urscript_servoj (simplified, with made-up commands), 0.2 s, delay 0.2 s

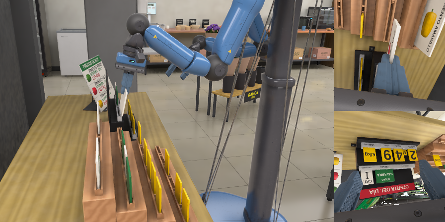R joints 1 -35 135 35 -65 -47, 345 -105 1058, 55 51 -66, -66 75 2, 94. L joints 15 17 108 0 -112 -93, 536 336 1101, 21 5 -98, 96 20 22, 3. Torso joints 840. Base. Camera 401 1322 1383, -1 -94 -34, -100 1 2
right: servoj([0.0233, -0.6129, 2.3555, 0.6182, -1.1345, -0.8263])
right: rq_move(0)
left: servoj([0.2595, 0.2945, 1.8847, 0.0036, -1.9593, -1.6258])
left: rq_move(247)
set_torso([0.840])
set_base([0.000, 0.000, 0.0000])

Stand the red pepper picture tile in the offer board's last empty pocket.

left: servoj([0.0455, 0.3458, 1.7332, -0.0232, -1.9673, -1.4226])
left: rq_move(254)
